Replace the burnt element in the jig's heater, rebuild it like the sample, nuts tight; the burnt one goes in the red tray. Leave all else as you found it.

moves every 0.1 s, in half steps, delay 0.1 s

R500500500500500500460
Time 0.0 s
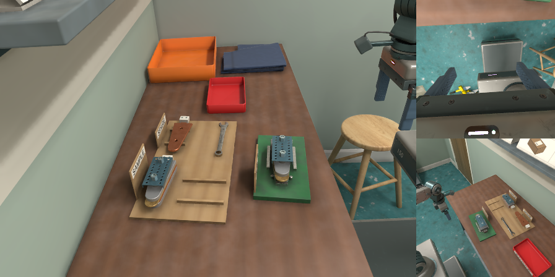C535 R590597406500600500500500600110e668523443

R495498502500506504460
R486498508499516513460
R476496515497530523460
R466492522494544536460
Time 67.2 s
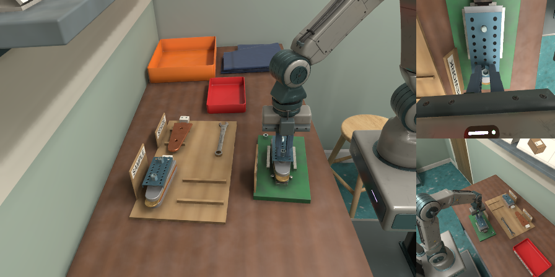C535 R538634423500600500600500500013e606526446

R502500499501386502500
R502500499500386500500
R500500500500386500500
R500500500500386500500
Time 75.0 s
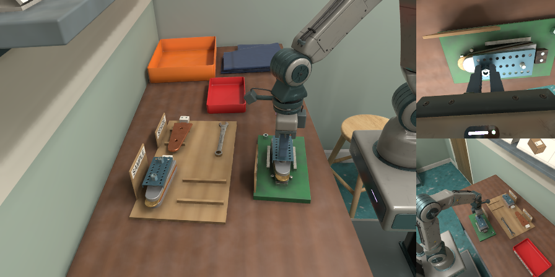C535 R537633423499600500508500600013e607526448

R503496501502388499500
R502498499502400499500
R502500499502416499500
R502500499500432500500e495502513
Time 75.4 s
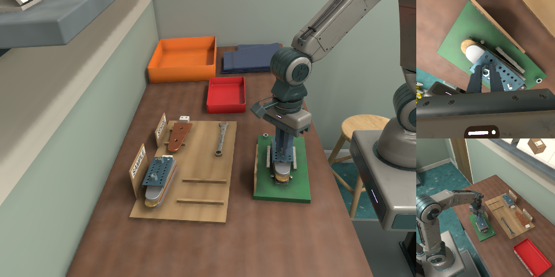C535 R538632423499600500434500575013e607526449

R501500502499448498500
R501500502499472498500
R501500502500490500500
hold
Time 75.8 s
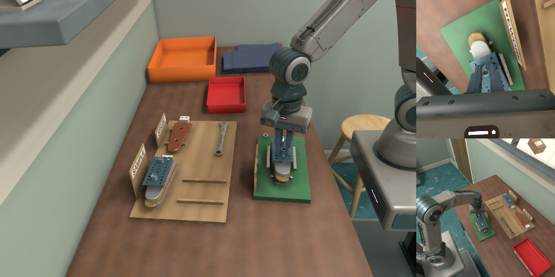C535 R538632423500600500411500545013e606526452

hold
R500494500
R500488500
hold
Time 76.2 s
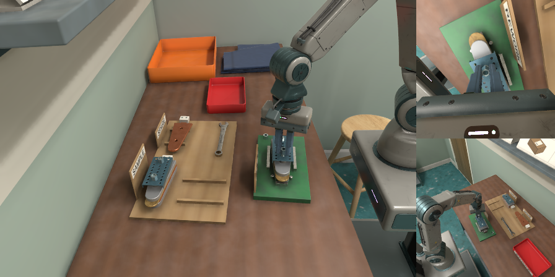C535 R538632423500600500410500544013e606526451

R500496500
hold
hold
R500496500
R502492505500502500500
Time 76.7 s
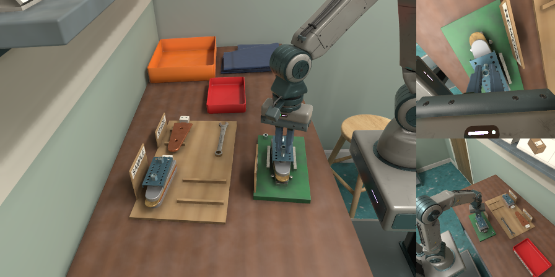C535 R538631423500600500410500544013e607526451

R517486532500512500500
R531482563500524500500
R543486586500530500500
R548494597502530499500
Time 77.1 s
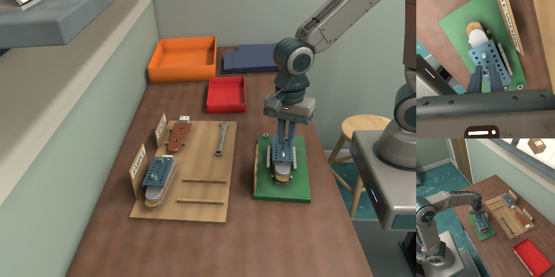C535 R541628429500600500415500552013e614524449

R550500600502530499500
R548506597500532500500
R540534579500534500500
R527562556501534497500
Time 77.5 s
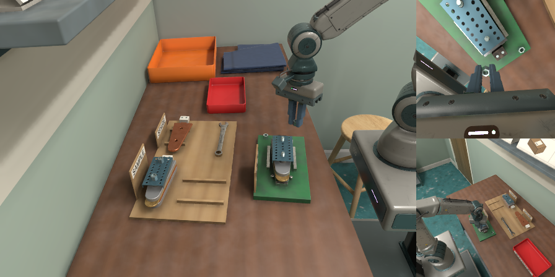C535 R551628450499600499429500570013e626523444

R513578529501530497500
R504578509500524500500
R502560499501514502500
R499536498
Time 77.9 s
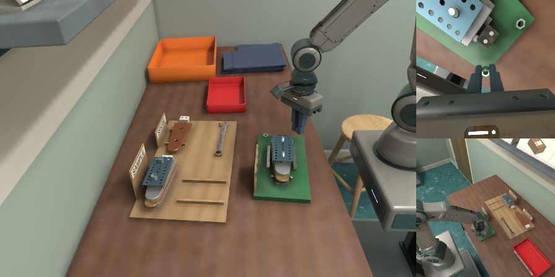C535 R555645457500600500447501585013e616524452

R500516500
R500506500500500500510
R500502500500500500509
hold
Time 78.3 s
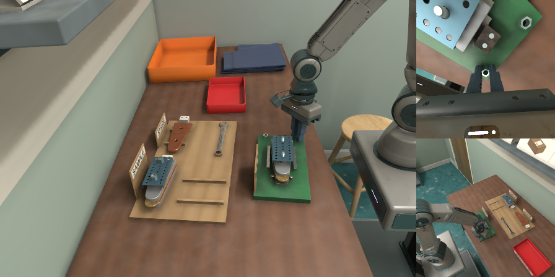C535 R555648457500600500448500585022e615524453

hold
hold
hold
R500484500
R500466500500506500500
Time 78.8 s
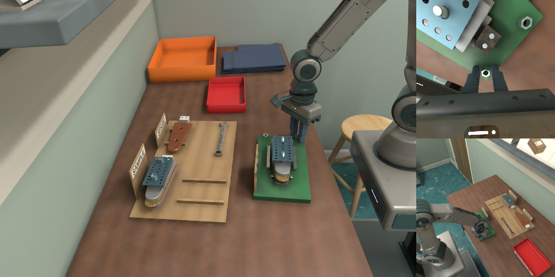C535 R555648457500600500448500585022e614524453

R500448500500536500500
R498438501500570500540
R497432499500588500540
R496436491500594500527
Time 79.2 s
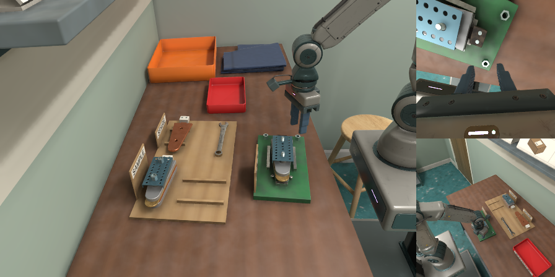C535 R555636457500600500480500598055e622523448

R487454475497596499500
R475476459497594499500
R465492448500594500500
R464498440500596500500
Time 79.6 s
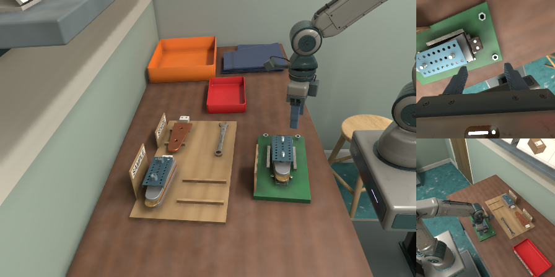C535 R551628451500600500547500588067e626523444

R462498436498596501500
R461500439498596501500
R465506441498596501500
R470512448498592501500
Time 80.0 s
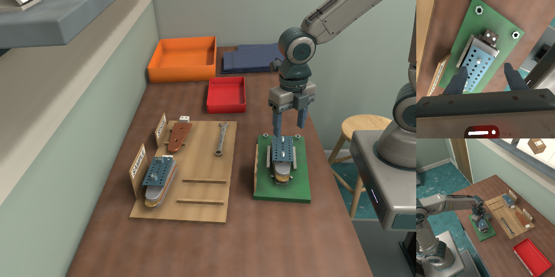C535 R543628438500600500593500536067e619524448

R477518464498578501500
R486520480500560500500e470508516
R496514491500534500500
hold
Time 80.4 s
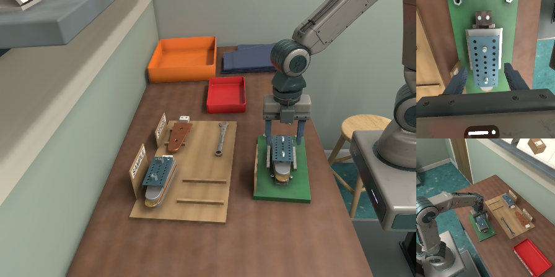C535 R539632431500600501599500484067e610526452

hold
hold
R500522504
R502540504
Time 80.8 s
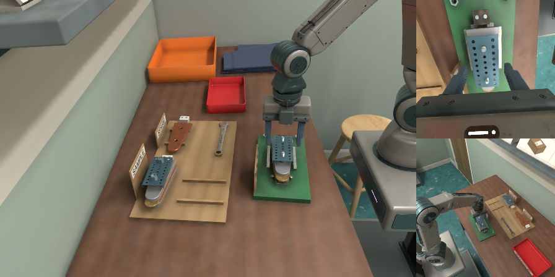C535 R539632431500600500599500484067e610525451

R501534502
R501512502
R501502502
hold
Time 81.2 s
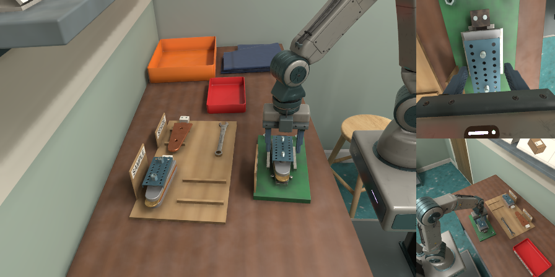C535 R539637431500600500599500484067e606526453

hold
R500500500500500500480
hold
hold
hold
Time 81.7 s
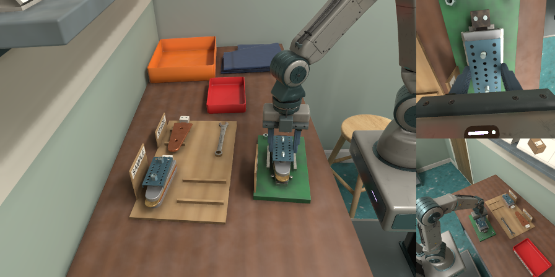C535 R539638431500600500599500484053e606526453

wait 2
R500464500
R499434507
R496440539
R488468576
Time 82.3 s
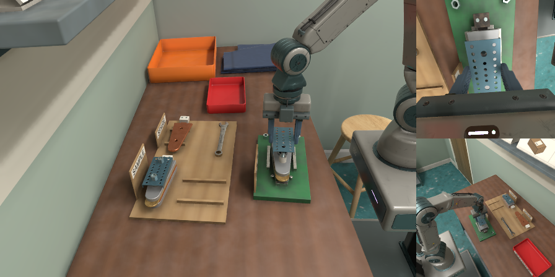C535 R539629432499600500599501484053e611525451

R485488599
R486496605
R487500607
R485500608
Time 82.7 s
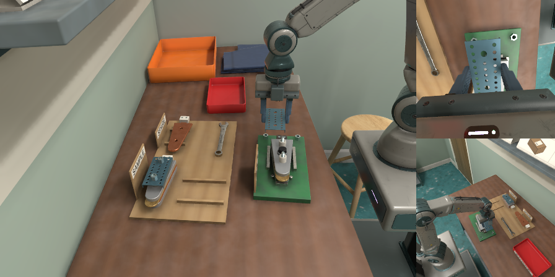C535 R536626453500600500599500484053e613525453

R485500608
R486502605
R487512602
R487526593e473514552
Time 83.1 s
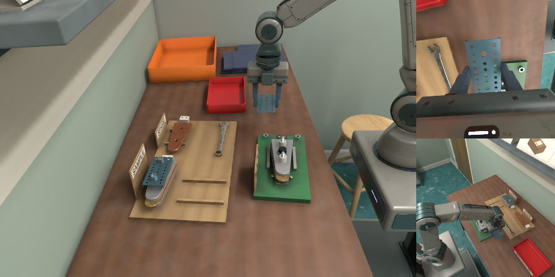C535 R533627476500600500599500484053e610526460

R492560561
R495586524
R498592501
R501580497
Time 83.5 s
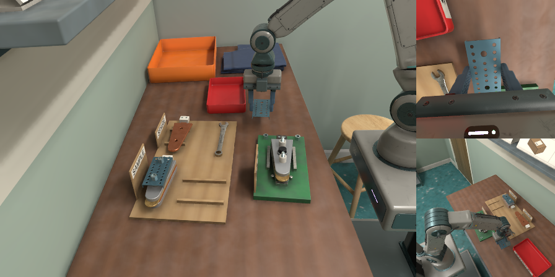C535 R532641487500600500599500484053e602530470

R502558499
R501534497
R500514500
R500506500500500500511
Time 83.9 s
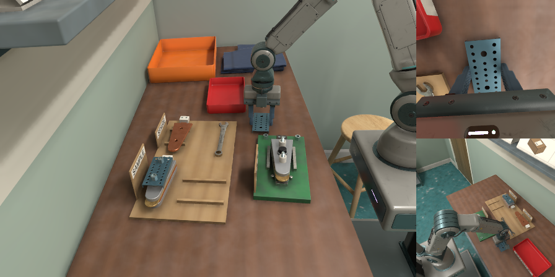C535 R532652486500600500599500484053e596534474

hold
hold
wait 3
R502488499
R502468499
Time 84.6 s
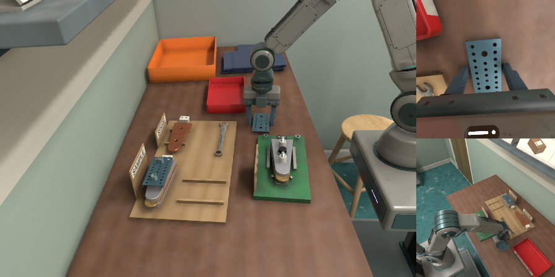C535 R532652486500600500599500484064e595534475

R500432500
R501406497
R504402480
R507416457500500500468
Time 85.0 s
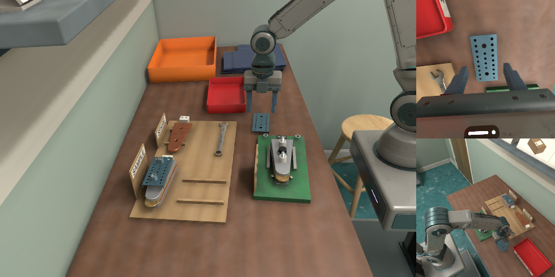C535 R532634485500600500599500484064e605529467

R515450425
R518482400
R521498387
R521500387
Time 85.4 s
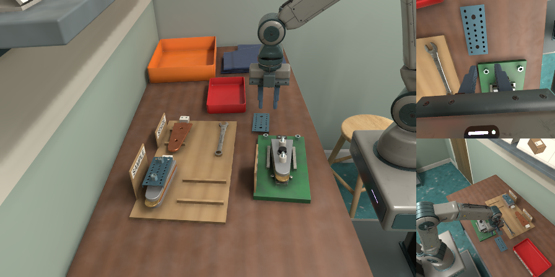C535 R535627469500600500599500484032e610526459

R522500389
R519504392
R517514411
R513522437
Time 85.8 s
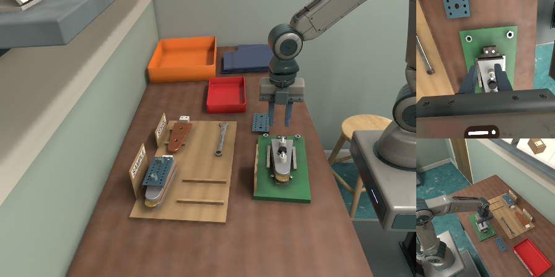C535 R539628445500600501599500484032e615524451

R506518469
hold
hold
hold
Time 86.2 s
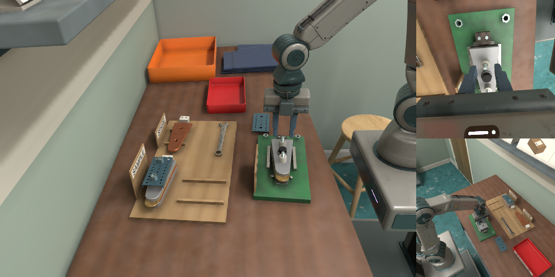C535 R541631439500600500599500484032e614525450

hold
R500516500
R499532498e478506519
R500538500
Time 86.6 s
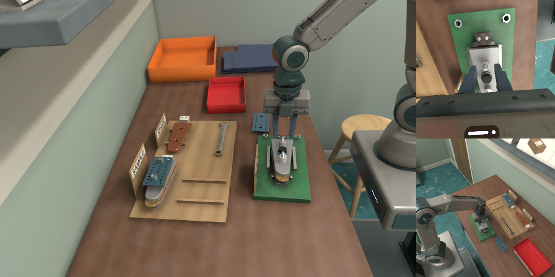C535 R541633439500600500599500484032e613525451

R500530500
R502518499
R500508500
hold
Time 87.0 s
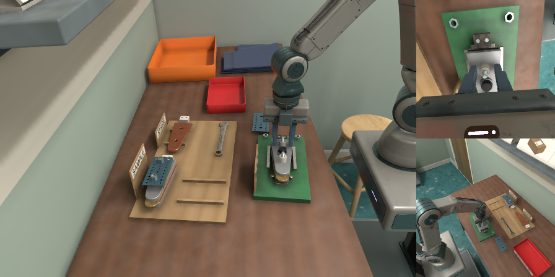C535 R541639439500600500599500484032e609526454

hold
R500500500500500500481
hold
hold
hold
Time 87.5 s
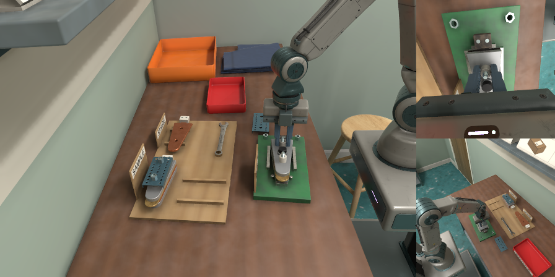C535 R541639440500600500599500484018e608526454

hold
R500500500500500500494
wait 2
R500482500
R500464500
R502448499
R506446504
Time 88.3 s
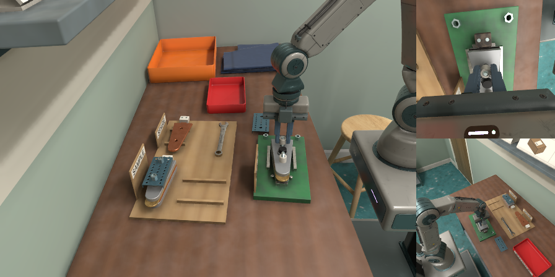C535 R541634439500600500599500484018e613525452

R537456527
R568480553
R573522555
R554562541
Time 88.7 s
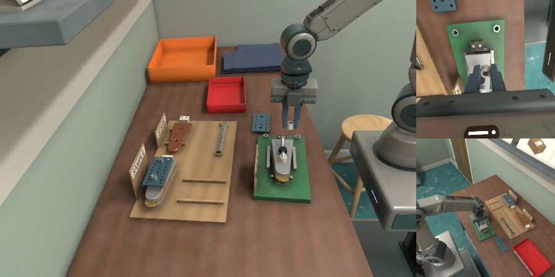C535 R548627445500600500599500484018e624523445

R528586523
R510588508
R502566499
R499538498
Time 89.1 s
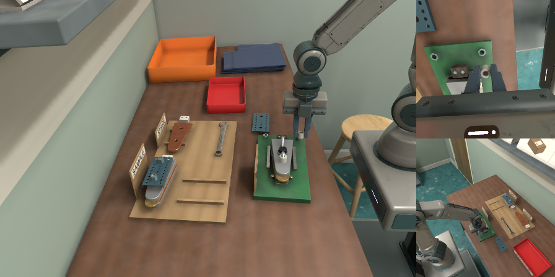C535 R555642451500600500599500484018e620524449

R500516500
R500506500500500500510
hold
hold
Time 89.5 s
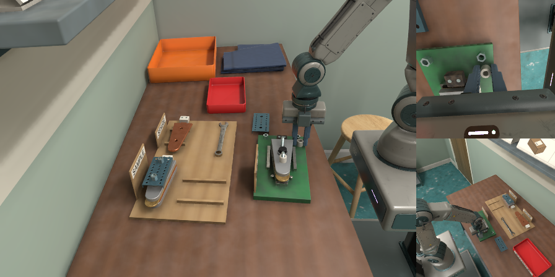C535 R555647450500600500599500484028e615524452

hold
hold
hold
R500480500
R500458500
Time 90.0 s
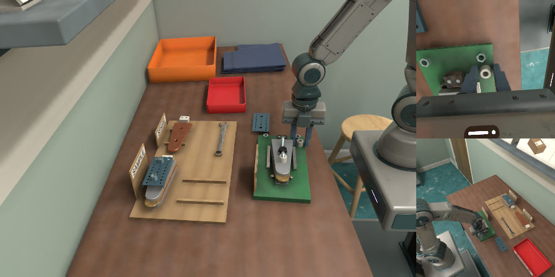C535 R555647450500600500599500484028e615524452

R501434502
R498420496500500500503
R485426476
R469444450
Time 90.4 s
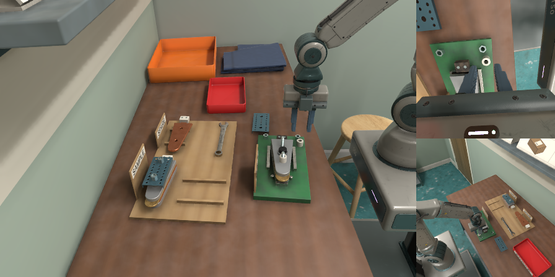C535 R555633450500600500599500484031e625523445

R456472432
R451492421
R447502416
R449504420
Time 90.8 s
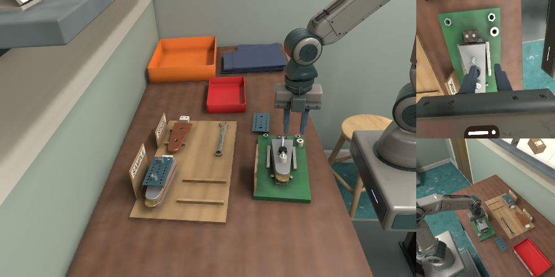C535 R546627435500600501599500484031e622523446

R460512437
R474520457498500501500
R486516480
R495506494
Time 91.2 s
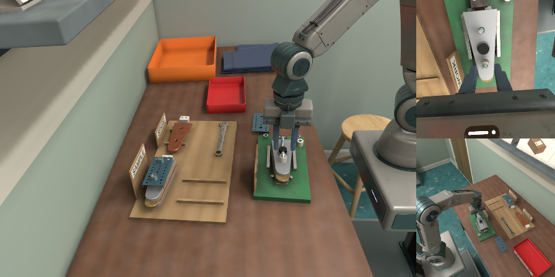C535 R538630423500600500599500484031e608526451

hold
hold
R503518501
R503534501e477506513
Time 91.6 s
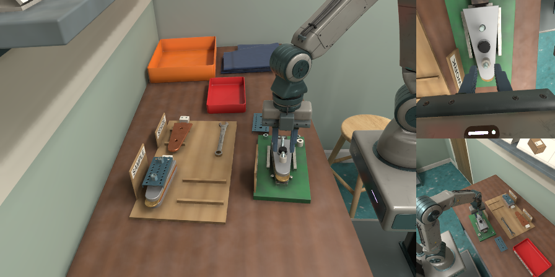C535 R538631423500600500599500484031e607526451

R502538499
R500530500
R500520500
hold
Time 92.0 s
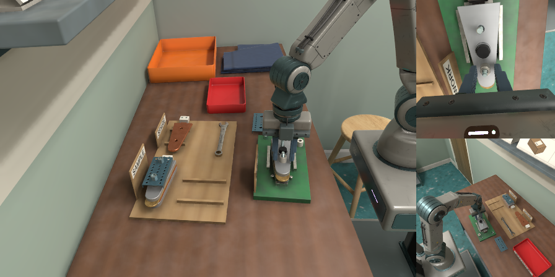C535 R538638423500600500599500484031e602527453

R500502500
R502500499500500500481
hold
hold
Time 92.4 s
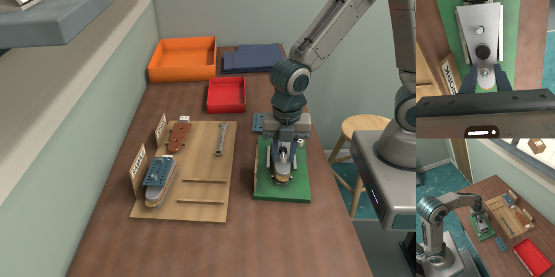C535 R538639423500600500599500484019e602528454

hold
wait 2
R502482499
R502462499
R500448500
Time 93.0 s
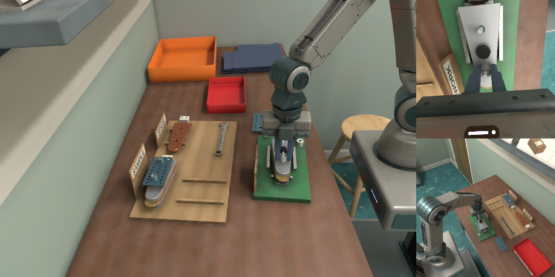C535 R538635423500600500599500484018e604527453

R502446495
R513456466
R528474435
R534492414
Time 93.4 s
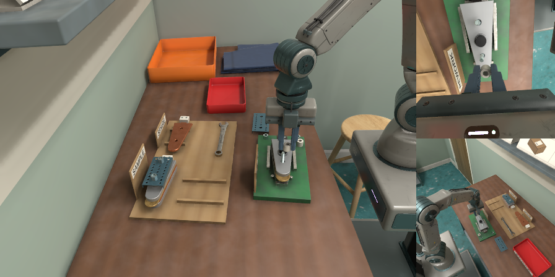C535 R540627418500600500599500484018e609525450

R534512414
R523546439
R512576468e440518508
R504582489e434520510
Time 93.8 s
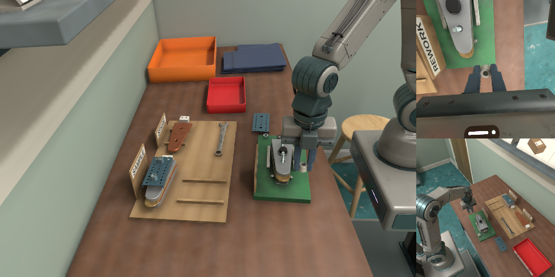C535 R546632403500600501599500484018e607526447

R501572497
R502552499
R500534500
R501516502
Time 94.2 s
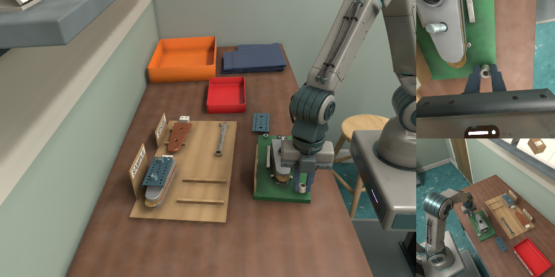C535 R546646402500600500599500484018e595530448

R500506500500500500510
hold
hold
hold
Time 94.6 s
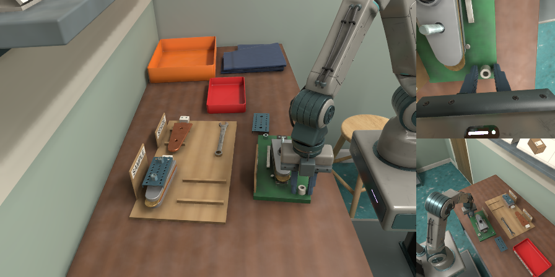C535 R546648402500600500599500484028e593531448

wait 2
R500480500
R500458500
R501432502
R499418507500500500533
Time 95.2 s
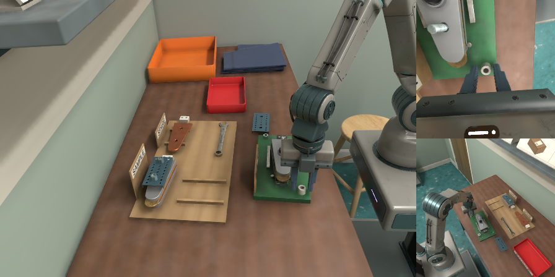C535 R546642402500600500599500484028e599528448

R490424531
R479448560
R468476585
R466496590
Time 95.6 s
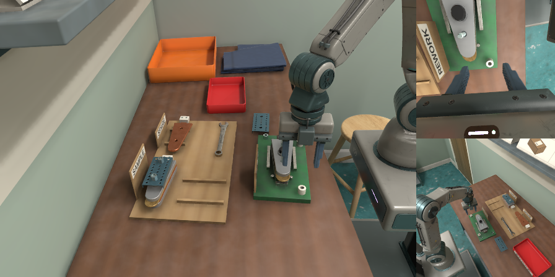C535 R544629409500600500599500484061e609525448

R474516573
R484526547500498500500
R493520523
hold
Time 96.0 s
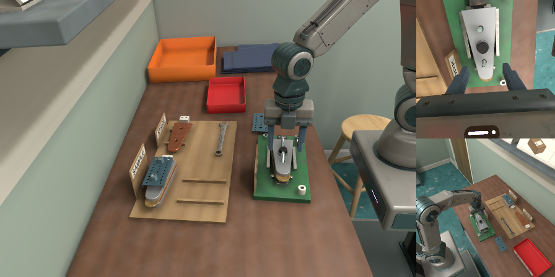C535 R538631424500600499599500484061e608526451

hold
hold
R500526500e480508514
R500550500
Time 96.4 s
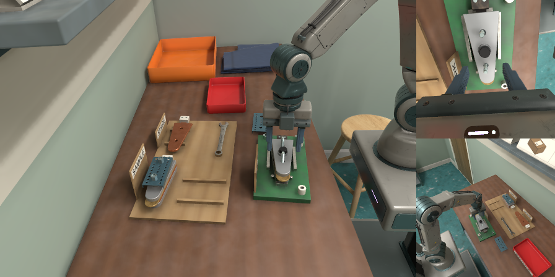C535 R538632425500600500599500484061e607526452

R500556500
R501546497
R502528499
R500512500
